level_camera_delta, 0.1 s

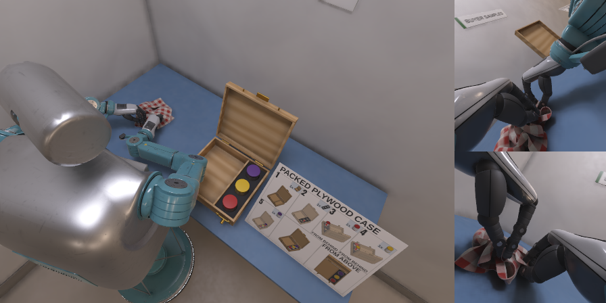R -295 894 734, 3 77 64, 42 -59 69, 8, tips 16 34 124, 21 55 126, 4 59 125. L -356 873 720, 42 90 8, -87 43 -25, 0, tips 12 -41 124, 21 -45 124, 3 -48 126. Base. Camera 922, 5 84 54, 100 -6 0

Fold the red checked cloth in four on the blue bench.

R500500500500500500492t500505500i500494499m500495500 L500500500500500500501t509459475i496525484m503515490 B500500500
